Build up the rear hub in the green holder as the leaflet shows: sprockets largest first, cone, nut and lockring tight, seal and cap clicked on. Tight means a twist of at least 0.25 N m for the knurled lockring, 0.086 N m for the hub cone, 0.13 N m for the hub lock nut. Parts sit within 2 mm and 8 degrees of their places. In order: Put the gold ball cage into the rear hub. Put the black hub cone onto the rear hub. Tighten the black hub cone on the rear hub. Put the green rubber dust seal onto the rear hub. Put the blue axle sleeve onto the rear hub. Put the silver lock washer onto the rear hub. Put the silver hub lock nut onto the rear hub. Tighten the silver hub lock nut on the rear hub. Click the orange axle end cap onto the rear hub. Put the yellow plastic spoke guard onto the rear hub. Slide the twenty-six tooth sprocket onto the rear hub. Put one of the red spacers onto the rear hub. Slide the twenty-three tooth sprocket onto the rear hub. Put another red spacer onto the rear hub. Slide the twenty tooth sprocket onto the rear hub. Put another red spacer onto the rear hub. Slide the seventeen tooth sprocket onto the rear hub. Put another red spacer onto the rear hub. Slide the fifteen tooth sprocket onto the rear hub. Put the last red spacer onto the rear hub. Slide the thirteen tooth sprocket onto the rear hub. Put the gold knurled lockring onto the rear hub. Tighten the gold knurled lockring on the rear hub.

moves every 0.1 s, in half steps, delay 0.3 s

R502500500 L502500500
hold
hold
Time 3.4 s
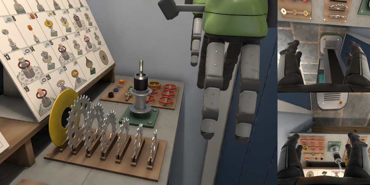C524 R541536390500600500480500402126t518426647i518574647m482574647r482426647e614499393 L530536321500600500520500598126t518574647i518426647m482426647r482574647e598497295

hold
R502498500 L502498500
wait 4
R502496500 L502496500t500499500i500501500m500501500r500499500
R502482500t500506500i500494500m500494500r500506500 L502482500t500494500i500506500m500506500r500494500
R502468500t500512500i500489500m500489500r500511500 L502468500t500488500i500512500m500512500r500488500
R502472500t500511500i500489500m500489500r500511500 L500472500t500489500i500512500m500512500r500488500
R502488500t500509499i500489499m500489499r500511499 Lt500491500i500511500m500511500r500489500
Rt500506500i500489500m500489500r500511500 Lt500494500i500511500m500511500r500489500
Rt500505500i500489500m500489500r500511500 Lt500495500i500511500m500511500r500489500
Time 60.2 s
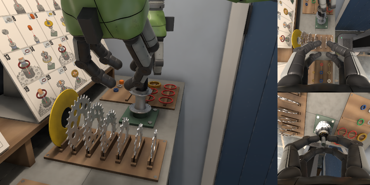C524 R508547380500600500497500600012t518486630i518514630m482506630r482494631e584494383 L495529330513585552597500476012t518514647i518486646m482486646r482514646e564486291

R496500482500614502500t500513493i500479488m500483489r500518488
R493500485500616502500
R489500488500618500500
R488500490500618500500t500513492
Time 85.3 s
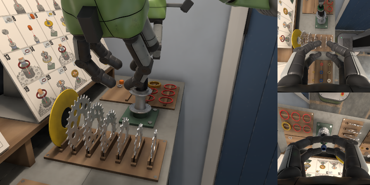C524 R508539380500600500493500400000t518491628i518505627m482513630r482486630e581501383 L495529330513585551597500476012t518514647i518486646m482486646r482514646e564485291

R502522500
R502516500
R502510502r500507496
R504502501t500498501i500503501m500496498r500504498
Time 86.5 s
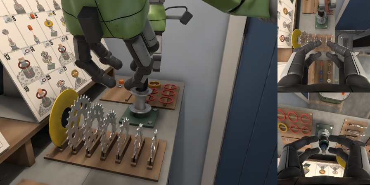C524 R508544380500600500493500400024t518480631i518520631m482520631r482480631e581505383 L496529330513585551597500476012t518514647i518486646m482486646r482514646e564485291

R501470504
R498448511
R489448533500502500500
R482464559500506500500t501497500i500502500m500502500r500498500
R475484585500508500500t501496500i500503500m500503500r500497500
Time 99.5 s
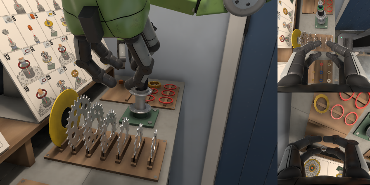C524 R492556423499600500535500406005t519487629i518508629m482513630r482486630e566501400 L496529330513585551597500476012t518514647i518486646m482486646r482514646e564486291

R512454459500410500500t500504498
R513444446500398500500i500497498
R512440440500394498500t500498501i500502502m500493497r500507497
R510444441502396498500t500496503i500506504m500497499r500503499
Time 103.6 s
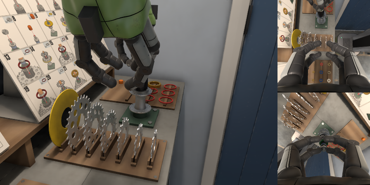C524 R499541378499600500454500589005t518487629i518508628m482513630r482486630e576489382 L496529330513585551597500476012t518514647i518486646m482486646r482514646e564486291

R499500515500594500500i500496498m500487493
R502502520500622500500t500498501i500502501m500493497r500507497
R506502519500628500500t500496502i500506503m500497499r500503499
R510502518500628500500
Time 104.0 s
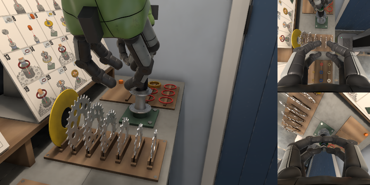C524 R499541380500600500495500600000t518491627i518503626m482513630r482486630e575490382 L495529330513585551597500476012t518514647i518486646m482486646r482514646e564486291

R514502518500628500500t500499501i500503501m500495498r500505498
R517502513500626500500t500503499i500496498m500491496r500509496
R520502510500626500500t500506497i500492495m500487493r500513493
R522502506500628500500
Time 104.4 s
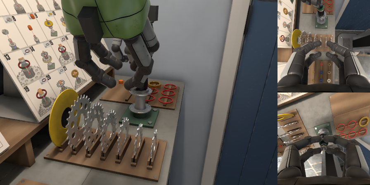C524 R500541383500600500567500574005t518487629i518508629m482513630r482486630e576494384 L495529330513585551597500476012t518514647i518486646m482486646r482514646e564486291

R523502501500628500500
R522502497502628498500t500499500i500499500m500490495r500510495
R521502494502626498500t500496502i500505503m500497498r500503498
R518502488500626498500t500496502m500497499r500503499e507512496
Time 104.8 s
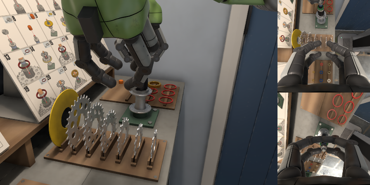C524 R504541385499600500599501483000t518491627i518504626m482513630r482486630e579499384 L496529330513585551597500476012t518514647i518486646m482486646r482514646e564486291

R516502487500626500500t500498501i500503502m500495498r500505498e507504496
R513502483500626500500t500502499i500497498m500491496r500509496e505498495
R508502482500626500500t500505497i500492495m500487493r500512493e505496495 Le498502500
R504502481500626500500t500505497r500513493e497498495
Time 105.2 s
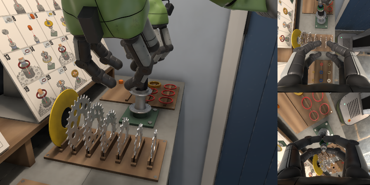C524 R507541383500600500558500419004t518487629i518508629m482514630r482486630e581502384 L496529330513585551597500476012t518514647i518486646m482486646r482514646e564485291

R500502482500626498500i500496497e493500495
R496502482498628498500t500501500i500499500m500490495r500510495e489500494
R492502483498628500500t500496502i500505503m500496498r500504498e487500495
R489502488500626500500i500506503m500497499r500503499e487502495
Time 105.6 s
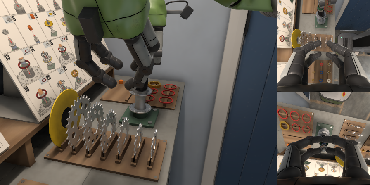C524 R508542379500600501474501404000t518491627i518503626m482513630r482486630e581502382 L496529330513585551597500476012t518514647i518486646m482486646r482514646e564486291

R486502491500626500500e481502496 Le498500500
R485502495498626500500t500501500i500499500m500493497r500507497
R484502499498628500500t500505497i500493496m500488494r500511494e482504500
R482502504498628500500t500506497i500491496m500487494r500513494
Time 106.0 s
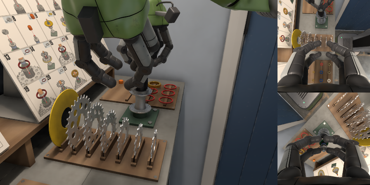C524 R504542376500600500405501470006t518487629i518509628m482513630r482486630e578502381 L495529330512585551597500476012t518514647i518486646m482486646r482514646e564486291

R485502507500618500500i500494497r500512494
R491500506500582502500t500499500i500501500m500492496r500509496
R497502505500542502500t500494503i500509503m500499499r500501499
R500502502498514500500t500491503i500515504m500505500r500496500
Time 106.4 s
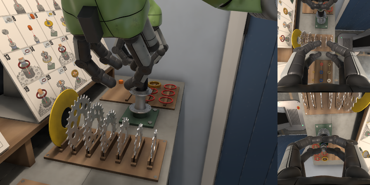C524 R501542376500600500411500545000t518491627i518503626m482513630r482486630e574503381 L496529330513585551597500476012t518514647i518486646m482486646r482514646e564486291

Rt500492503i500514504m500506501r500495501
Rm500507501r500494501
Rm500503501r500497501
R504496501500492502500m500501500r500499500
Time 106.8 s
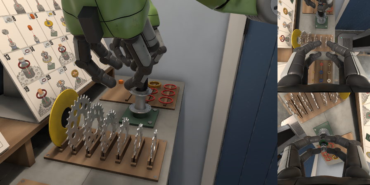C524 R500542377500600500421501561016t518483630i518515630m482516630r482483630e573504381 L495529330513585551597500476012t518514647i518486646m482486646r482514646e564486291

R511496502500450502500
R519496502502406502500
R520498506502382500500
R516498509502376500500
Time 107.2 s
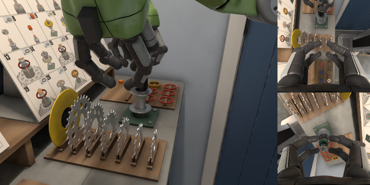C524 R501542377499600500414500550022t518481631i518519631m482519631r482480631e574504381 L495529330513585551597500476012t518514647i518486646m482486646r482514646e564486291

R509498512500374498500
R505500513500374498500
R499500513502376500500
R496500509502376500500
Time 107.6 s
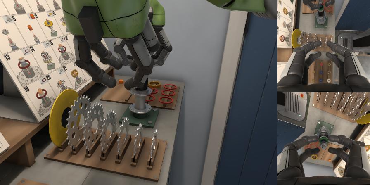C524 R504542378500600500405500467022t518481631i518519631m482519631r482480631e578501382 L496529330513585551597500476012t518514647i518486646m482486646r482514646e564486291

R493498506500376500500
R492498502500374500500
R493498495500374500500
R494498489500376500500
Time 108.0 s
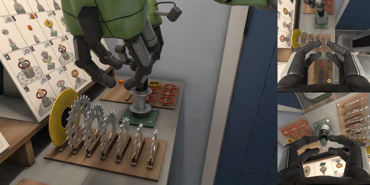C524 R503542380500600500465500406022t518481631i518519631m482519631r482480631e578497383 L495529330513585551597500476012t518514647i518486646m482486646r482514646e564486291

R495498487500376500500
R501500484500374502500
R507500484500374502500
R514500487500376500500
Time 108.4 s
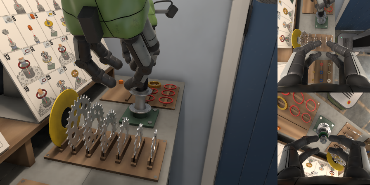C524 R501542379500600500550500414022t518481631i518519631m482519631r482480631e577493382 L495529330513585551597500476012t518514647i518486646m482486646r482514646e564486291

R519498492502376500500
R520498498500374500500
R521498502500374500500
R520500506500376500500
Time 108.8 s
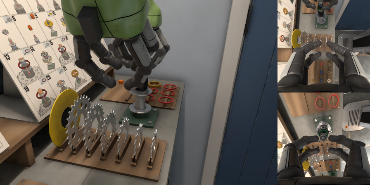C524 R503542376500600500599500484022t518481631i518519631m482519631r482480631e579490381 L495529330513585551597500476012t518514647i518486646m482486646r482514646e564486291

R519500510502376500500
R515500515500374500500t500503500i500497500m500497500r500503500e513490505
R512498518500374500500t500506500i500495500m500495500r500505500e509498506
R510498516500384500500i500495500m500495500r500505500e505510505 Le498498500
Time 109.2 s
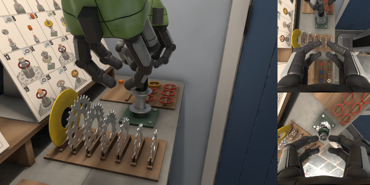C524 R506542377500600500575500566022t518481631i518519631m482519631r482480631e583487382 L495529330513585551597500476012t518514647i518486646m482486646r482514646e564486291

R506498511502424500500i500495500m500495500r500505500e500508502
R503500505t500499499i500499499m500499499r500501499e498504500
Rt500501497i500495497m500496497r500504497e496500501
Rt500501498
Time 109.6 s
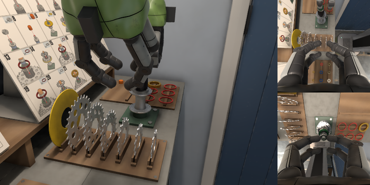C524 R508542380499600500509500600013t518486631i518515631m482514631r482485631e585488383 L495529330513585551597500476012t518514647i518486646m482486646r482514646e564486291

Rt500503499i500495498m500496498r500504498
Rr500503500
R501500496500526500500m500498500
R500500490498572500500t500504499i500494498m500497500r500502500
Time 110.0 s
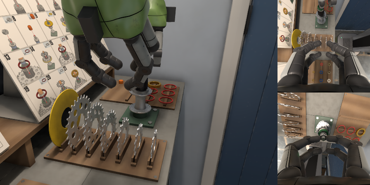C524 R508542380500600501507499600012t518485630i518513630m482511628r482489628e585488383 L495529330513585551597500476012t518514647i518486646m482486646r482514646e564486291

R497500484498608500500m500498500
R493500485500622500500
R489502486500624500500
R486502491500624500500
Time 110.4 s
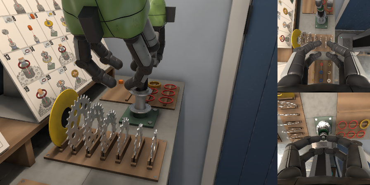C524 R507542378499600500556500583011t518486630i518513630m482508628r482491628e584490382 L496529330513585551597500476012t518514647i518486646m482486646r482514646e564486291

R484502493498624500500
R483502497498624500500i500493497r500501500
R484502503498624500500t500504498
R485502507500624500500i500492496m500498499r500502499
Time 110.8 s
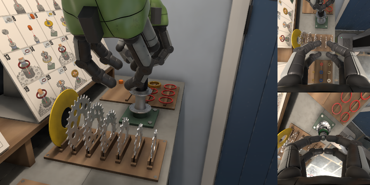C524 R504542376500600500600500509011t518486630i518514630m482508628r482492628e580494381 L496529330513585551597500476012t518514647i518486646m482486646r482514646e564486291

R486502511500624500500t500505498i500491496r500502499
R489502515500624500500i500492496
R491502516498624502500t500504498m500499500r500501500
R496502519498624502500i500493497m500500501r500499500
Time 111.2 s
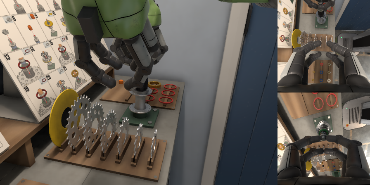C524 R501542377500600501578500438011t518486630i518513630m482507627r482493628e576497381 L495529330513585551597500476012t518514647i518486646m482486646r482514646e564486291

R500502520500624500500
R504502520500624500500t500503499i500494497m500501500r500499500
R508502519500624500500
R512502518498624502500
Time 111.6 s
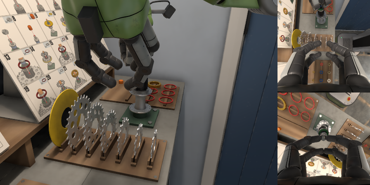C524 R499542380500600500502500400011t518486630i518513630m482507628r482492628e573500382 L495529330513585551597500476012t518514647i518486646m482486646r482514646e564486291

R516502517498624502500e508510507
R519502512500624500500e515498505 Le498498500
R520502510500622500500t500504499i500493497m500499500r500501500
R522502506500624500500
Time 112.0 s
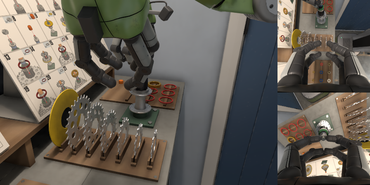C524 R500542383499600500425499434011t518486630i518514630m482508628r482492628e574504384 L496529330513585551597500476012t518514647i518486646m482486646r482514646e564485291

R523502501500624500500t500503499
R522502497500624500500
R518502496500600500500t500501499i500496498
R512502498500560500500t500499500i500499500
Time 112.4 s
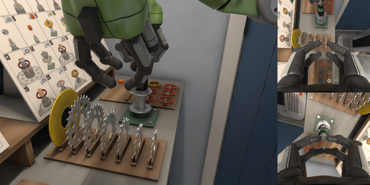C524 R504542384500600500401500516011t518487630i518514631m482507628r482492628e577506384 L496529330513585551597500476012t518514647i518486646m482486646r482514646e564485291

R506502499500526500500i500501500m500501500r500499500
Rt500498500i500502500m500502500r500498500
Rt500498500i500503500m500503500r500497500
Rt500497500i500504500m500504500r500496500
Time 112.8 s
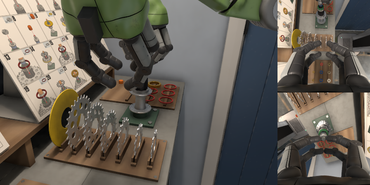C524 R506542384499600500421499561012t518486630i518514630m482508628r482492628e578508384 L495529330513585551597500476012t518514647i518486646m482486646r482514646e564485291

Rt500496500i500506500m500508501r500492501
Ri500503500m500508502r500492502
Rm500507502
hold
